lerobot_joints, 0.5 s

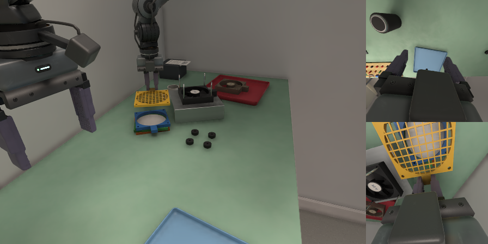R joints 80 18 -118 75 -57 -2 20, 512 -132 120, 1 0 -100, 78 62 1, 21. L joints -59 87 42 138 -80 -14 135, 251 390 269, 0 0 -100, 0 -100 0, 94. Torso joints 746. Base. Camera -56 527 453, 47 -73 -50, -84 -54 -2
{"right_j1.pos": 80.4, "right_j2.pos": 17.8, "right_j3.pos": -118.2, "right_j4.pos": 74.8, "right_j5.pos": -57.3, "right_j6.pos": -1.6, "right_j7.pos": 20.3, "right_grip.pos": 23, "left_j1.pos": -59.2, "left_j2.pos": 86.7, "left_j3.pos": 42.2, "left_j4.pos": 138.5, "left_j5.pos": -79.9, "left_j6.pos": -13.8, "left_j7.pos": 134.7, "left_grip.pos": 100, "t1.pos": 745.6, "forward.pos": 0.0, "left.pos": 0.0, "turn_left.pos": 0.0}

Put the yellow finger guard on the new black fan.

{"right_j1.pos": 88.5, "right_j2.pos": 35.1, "right_j3.pos": -119.6, "right_j4.pos": 94.7, "right_j5.pos": -59.9, "right_j6.pos": -3.7, "right_j7.pos": 18.2, "right_grip.pos": 0, "left_j1.pos": -59.1, "left_j2.pos": 86.7, "left_j3.pos": 42.3, "left_j4.pos": 138.5, "left_j5.pos": -80.0, "left_j6.pos": -13.8, "left_j7.pos": 134.7, "left_grip.pos": 100, "t1.pos": 745.4, "forward.pos": -0.2, "left.pos": 0.2, "turn_left.pos": 0.0}
